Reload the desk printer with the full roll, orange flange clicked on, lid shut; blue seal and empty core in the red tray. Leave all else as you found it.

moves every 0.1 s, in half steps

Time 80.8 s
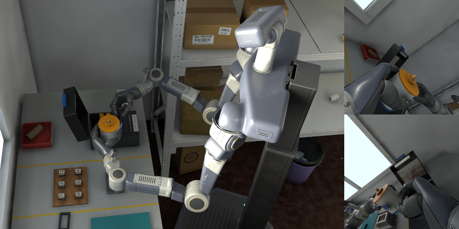C546 R469843575487526404401503515015t515532624i524562626m506562625r490540566l478539559e571852592 L461841552528496596596501472074t514495624i520406626m504406626r488405622l472408608e548854484

hold
R504500499
R509500492500506500500 Lt504465495l501500500
R514500482499512501500
R521502473498518504500
R524502467498520504500
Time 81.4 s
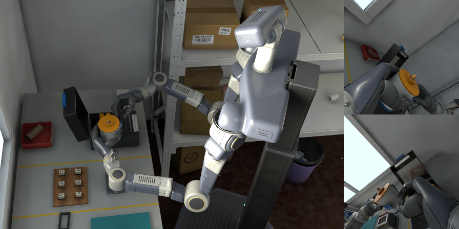C546 R470843572480525405402502521015t515531624i524562626m506562625r490540566l478539559e579855591 L461841552529496596596501471074t514495624i520406626m503406626r488406622l473409608e548854484

R521502470498516504500
R515502472497510503500
R510502475499504501500
R507502478
R507502480
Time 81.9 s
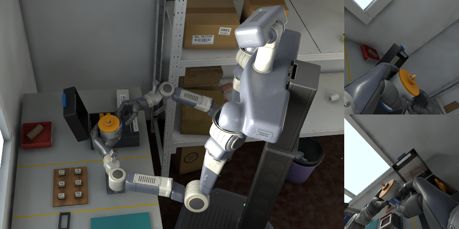C546 R473844564470523407405500531015t515531624i524562626m506562625r490540566l478539559e588858592 L461841552529496596596501471074t514495624i520406626m503406626r488406622l473409608e548854484

R505500487t500503501i500495500m500496500
R502498496t500504501i500494500m500495500
R499498501t500505500i500493500m500495500
R496498501t500506500i500499500m500495500
R496500501t500506500m500495500
